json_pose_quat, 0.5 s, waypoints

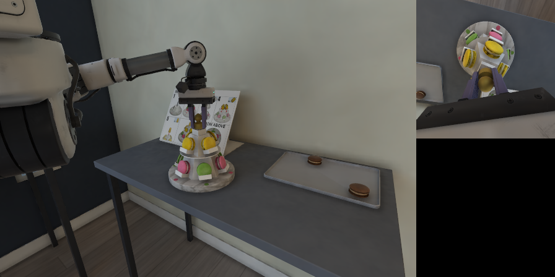R 723 -7 1041, 0 0 -100, -17 99 0, 29. Base. Camera 104 -311 1225, 87 38 -32, 39 -92 -5
{"arm": {"position": [0.723, -0.007, 1.041], "rotation": [0.001, -0.086, 0.996, 0.000], "gripper": 0.029}, "base": [0.000, 0.000, 0.000]}

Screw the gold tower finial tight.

{"arm": {"position": [0.723, -0.006, 1.041], "rotation": [0.000, -0.090, 0.996, 0.004], "gripper": 0.042}, "base": [-0.001, 0.000, 0.000]}
